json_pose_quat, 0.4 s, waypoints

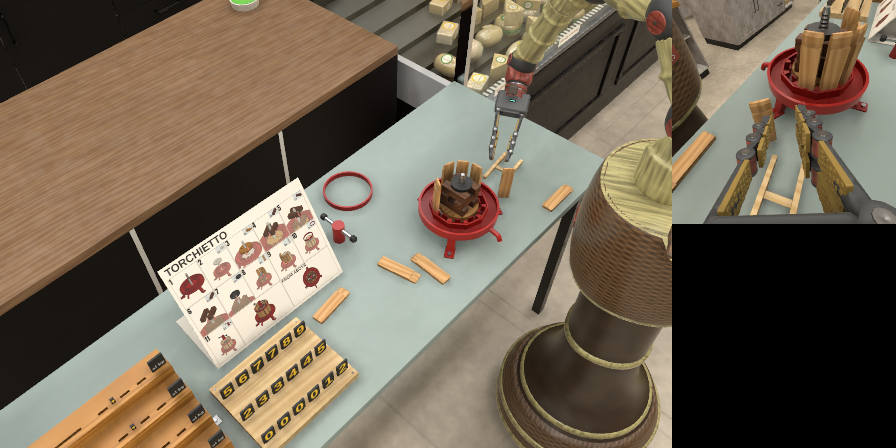R 448 -156 125, -8 83 -55, 100 9 1, 30. Base. Camera 250 1228 1415, 31 -57 -76, -91 -42 -5
{"arm": {"position": [0.448, -0.156, 0.125], "rotation": [0.350, -0.591, -0.652, -0.322], "gripper": 0.030}, "base": [0.000, 0.000, 0.000]}

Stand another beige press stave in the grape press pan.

{"arm": {"position": [0.455, -0.143, 0.154], "rotation": [0.181, -0.742, -0.606, -0.224]}}
